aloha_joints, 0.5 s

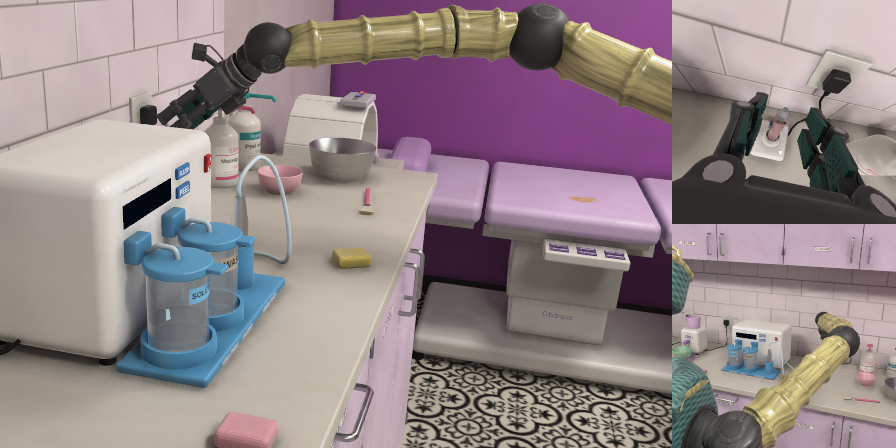R joints 110 24 58 53 85 41 -135, 1168 -269 192, 77 -7 -63, -9 -100 0, 50. Torso joints 563. Camera 576 1002 493, 20 -92 -34, -97 -23 5
[1.919, 0.420, 1.015, 0.931, 1.491, 0.716, -2.363, 0.45, 0.563]

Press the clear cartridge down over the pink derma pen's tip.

[2.086, 0.561, 0.933, 1.323, 1.335, 0.764, -2.093, 0.45, 0.563]
